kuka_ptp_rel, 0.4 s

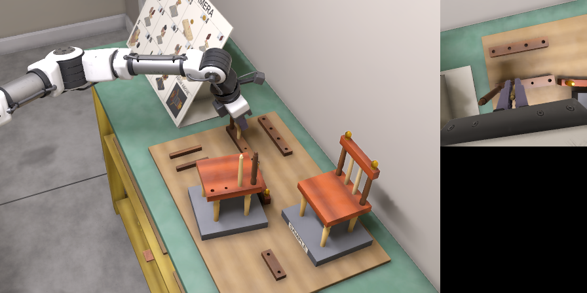R joints -41 79 79 81 -64 -83 -40, 912 13 75, 36 1 -93, 3 -100 0, 8. Torso joints 617. Base. Camera 397 -910 1020, 32 64 -70, 91 -42 2

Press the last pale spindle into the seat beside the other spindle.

PTP_REL {A1 -1.61, A2 3.45, A3 -2.27, A4 5.68, A5 -3.81, A6 -4.05, A7 -1.14}
GRIP(0.0)
SET_torso({t1 -1.0})
